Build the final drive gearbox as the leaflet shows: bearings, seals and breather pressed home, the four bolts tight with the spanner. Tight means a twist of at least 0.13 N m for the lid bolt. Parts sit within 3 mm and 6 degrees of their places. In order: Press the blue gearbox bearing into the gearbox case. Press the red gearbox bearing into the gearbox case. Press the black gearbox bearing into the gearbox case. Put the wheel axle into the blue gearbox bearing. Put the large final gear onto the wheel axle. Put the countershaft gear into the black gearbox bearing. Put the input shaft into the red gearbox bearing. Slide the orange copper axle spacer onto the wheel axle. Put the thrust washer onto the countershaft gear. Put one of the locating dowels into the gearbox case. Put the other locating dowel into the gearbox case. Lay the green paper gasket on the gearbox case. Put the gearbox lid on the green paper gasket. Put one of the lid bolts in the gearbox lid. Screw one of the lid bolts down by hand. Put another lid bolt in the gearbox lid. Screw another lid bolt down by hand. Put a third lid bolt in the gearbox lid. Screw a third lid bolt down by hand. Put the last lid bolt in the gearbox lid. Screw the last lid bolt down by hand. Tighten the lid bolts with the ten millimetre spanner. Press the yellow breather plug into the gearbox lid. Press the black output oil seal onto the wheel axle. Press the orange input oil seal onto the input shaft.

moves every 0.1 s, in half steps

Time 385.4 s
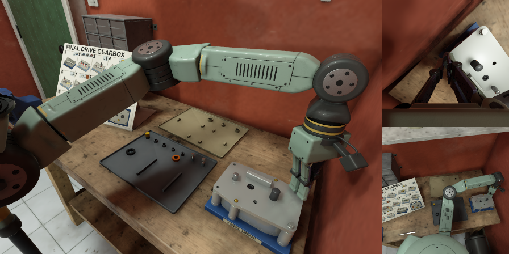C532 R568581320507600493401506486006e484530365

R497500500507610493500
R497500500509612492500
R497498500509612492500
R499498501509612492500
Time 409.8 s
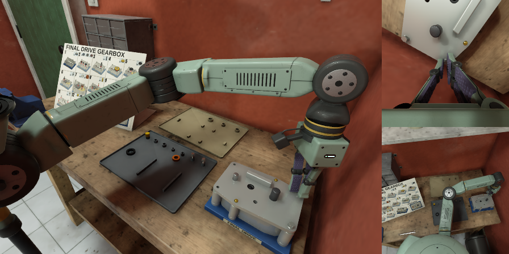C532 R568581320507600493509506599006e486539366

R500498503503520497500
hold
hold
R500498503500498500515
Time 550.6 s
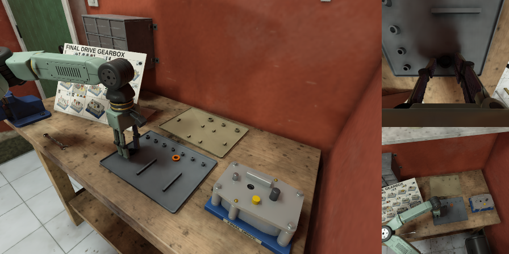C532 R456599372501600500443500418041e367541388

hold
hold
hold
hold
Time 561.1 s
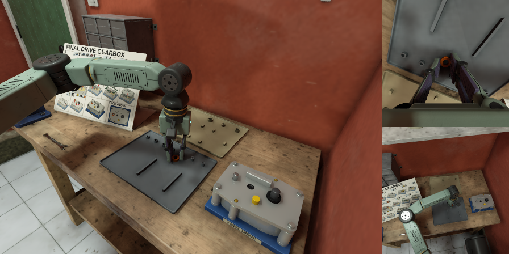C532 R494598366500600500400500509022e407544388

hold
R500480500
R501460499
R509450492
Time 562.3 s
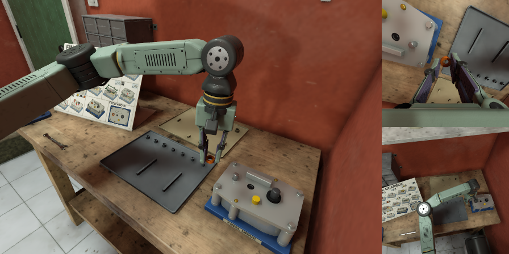C532 R521578342500600500403500526022e438534372

R561466442501512499500
R550476451500510500500
R540492464499508499500
R523510481500504497500
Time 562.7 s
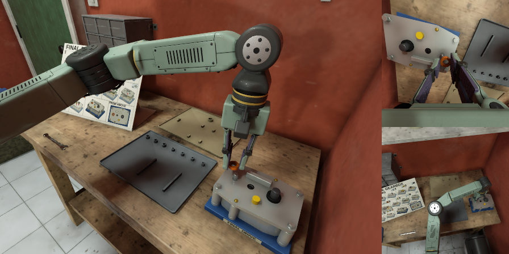C532 R532572331500600499406500534022e449532360

R507520493
R501514499
hold
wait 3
R500502500
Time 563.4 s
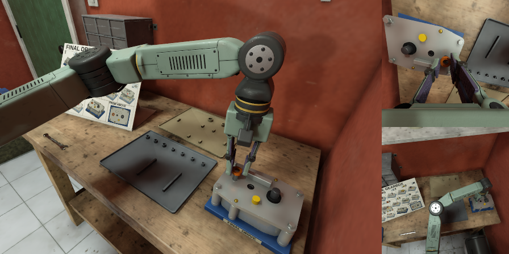C532 R533575330500600500406500534022e450533360

hold
R501506501
R501508501
R500510500
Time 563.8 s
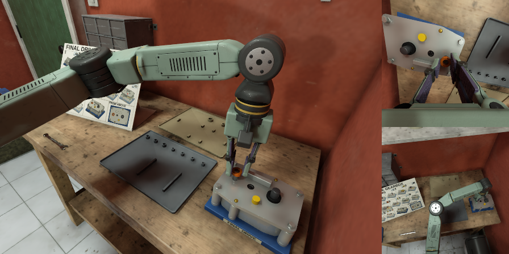C532 R533576330500600500406500534022e450533361

R500512500
R500514500
R500514500
R500510500
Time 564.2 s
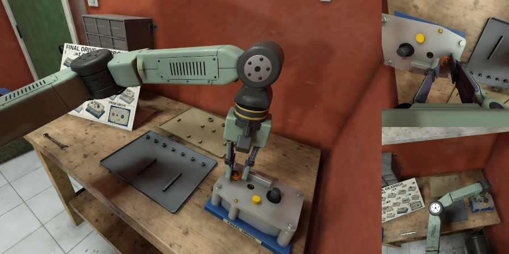C532 R533579330500600500406500534022e450535361

R499510501
R499512501
R500512500
R501510501
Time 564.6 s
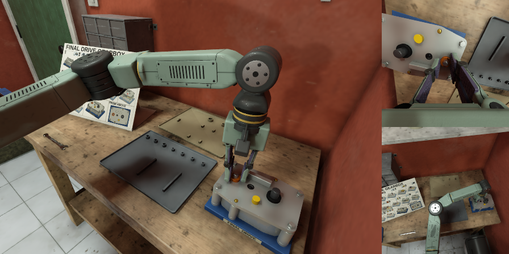C532 R533581330500600500406500534022e450536362

R501508501
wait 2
R501506501
R501504501500500500514
R501502501500500500509
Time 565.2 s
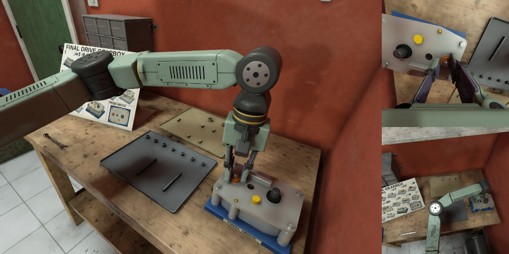C532 R533581330500600500406500534023e450536362

hold
hold
hold
hold
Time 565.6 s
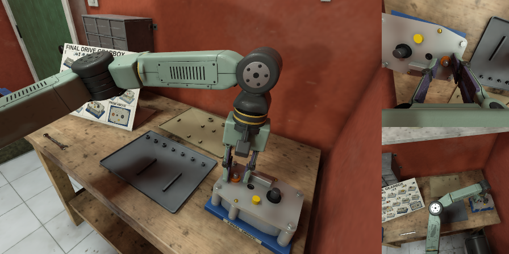C532 R533581330500600500406500534031e450536362

R500478500
R494456500500500500529
R470442495
R446438490
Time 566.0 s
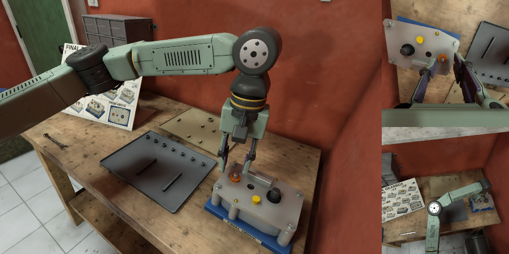C532 R529572330500600500406500534042e448532362

R430438487
R427440484
R435446487
R452458491
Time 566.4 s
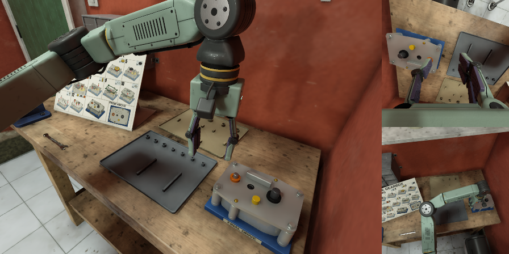C532 R514559327501600500406501534060e438524367

R469482494
R483504497
R493508498
hold
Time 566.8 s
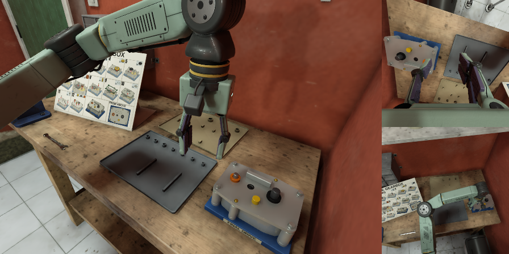C532 R511559326501600500406500534060e435523368

hold
hold
hold
hold
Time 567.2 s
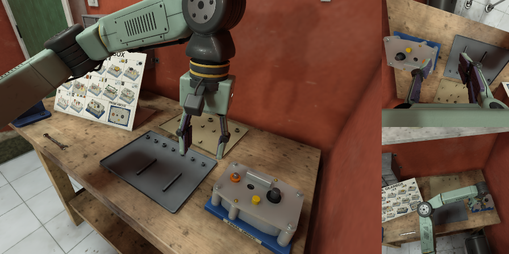C532 R511559326500600500406500534060e435523368

hold
hold
hold
hold
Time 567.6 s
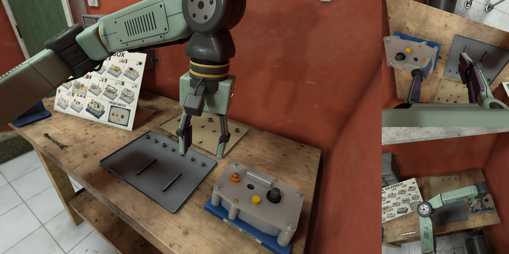C532 R511559326500600500406500534060e436523368

done
